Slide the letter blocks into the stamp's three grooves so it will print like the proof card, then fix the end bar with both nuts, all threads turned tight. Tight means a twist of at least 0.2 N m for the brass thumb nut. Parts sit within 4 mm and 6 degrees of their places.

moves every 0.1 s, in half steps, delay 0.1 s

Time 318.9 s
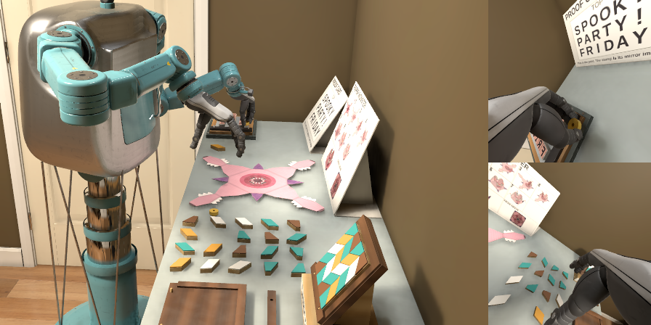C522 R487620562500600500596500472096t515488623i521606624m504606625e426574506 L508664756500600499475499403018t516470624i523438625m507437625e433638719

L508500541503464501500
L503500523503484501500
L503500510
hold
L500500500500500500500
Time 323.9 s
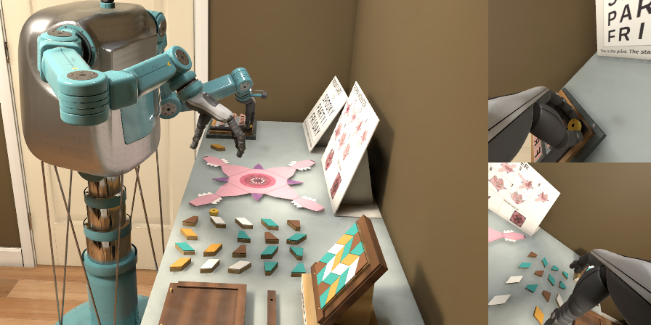C522 R487620563500600500596500472096t515488623i521606624m504606625e426574506 L510670762501600500488500401021t514473625i524438626m507436627e437638718

L499502498501540502500t501490498i500501499m500504498e462492527
L499502498501578502500t501488497i499504498m499506497
L500500500500602500500
L500500500498614501500i499505499
L500500500498616501500m500506498
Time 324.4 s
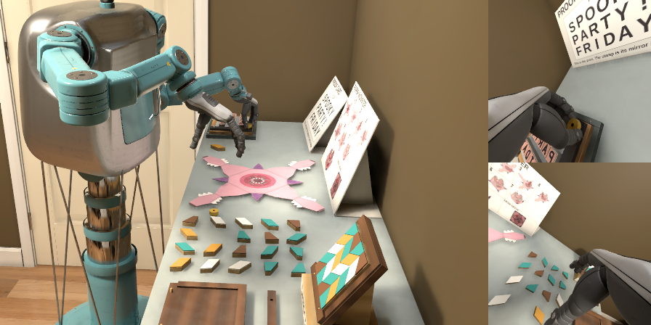C522 R487620562500600500596500472096t515488623i521606624m504606625e426574506 L510670762499600500427500431018t516470624i524438625m506437625e421631731

L498500501499612498500t499491498
L497500499499608498500
L498500501497604499500
L498500501497598499500e533440553
L501498502499576498500
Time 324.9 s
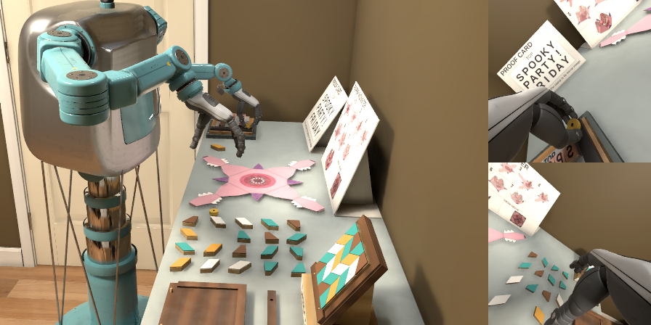C522 R487620563500600500596500472096t515488623i521606624m504606625e426574506 L509670761499600500402499521017t516470624i524438625m506437625e418612751

L500498500499548498500
L500498500499524498500
Lt498494499i500503499m500504499
hold
Lt498494498
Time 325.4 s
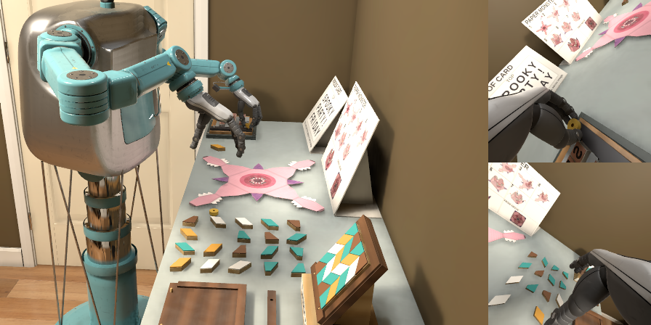C522 R487620563500600500596500472096t515488623i521606624m504606625e426574506 L509670761501600500409501542018t515470625i524438625m506436626e422610752

Lt498495498
L501500502501492502500t500498500i500501500m500502500
L501502502501482502500t501500500i500499500m500499500
L500502500500450500500t500501500i500498500e472530477
L500502500500418500500t500502500i500498500m500498500e459550458
